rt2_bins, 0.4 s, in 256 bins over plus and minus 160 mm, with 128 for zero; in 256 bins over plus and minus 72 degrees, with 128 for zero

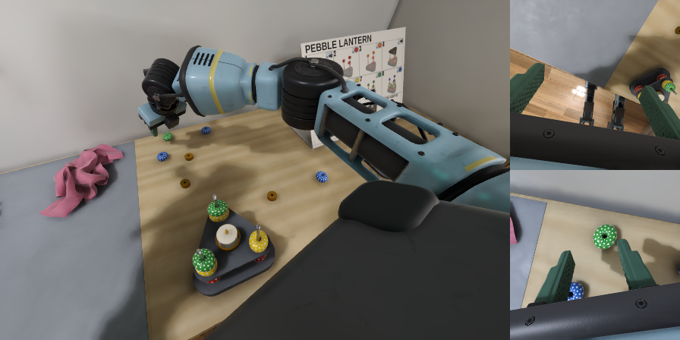R 774 -131 70, 54 11 -83, 19 -98 0, 50. L 515 185 387, 0 0 -100, 0 -100 0, 110. Base. Head -38 48. Camera 205 -48 432, 53 -41 -75, -61 -79 0

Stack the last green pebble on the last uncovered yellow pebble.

0 133 127 127 128 128 126 138 128 128 128 128 128 128 0 128 128 128 128 128
